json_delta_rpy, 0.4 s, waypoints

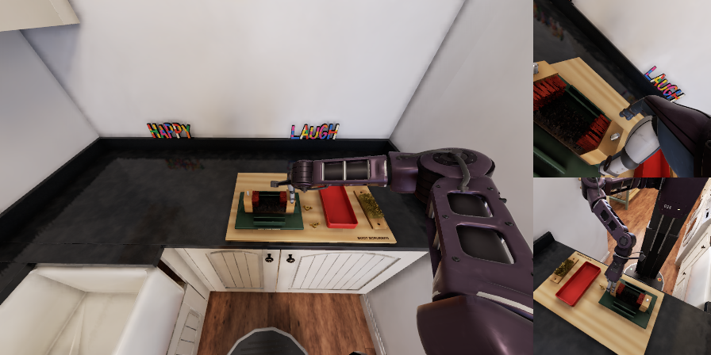R 554 -128 136, 0 -1 -100, 100 -10 0, 73, tips 13 -3 104, 19 81 107, 5 84 105, -8 34 55, -17 33 50. Camera 133 -8 625, 71 -5 -70, -7 -100 0

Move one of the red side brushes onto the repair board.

{"arm": {"position": {"x": 1.1, "y": 0.1, "z": -33.0}, "rotation": {"roll": 0.1, "pitch": -0.1, "yaw": 0.0}, "grip": 0.84, "thumb": {"thumb_x": -0.1, "thumb_y": 2.1, "thumb_z": 0.0}, "index": {"index_x": 0.0, "index_y": 2.0, "index_z": -2.0}, "middle": {"middle_x": 0.0, "middle_y": -4.3, "middle_z": 0.0}, "little": {"little_x": -0.3, "little_y": 0.0, "little_z": -0.5}}}
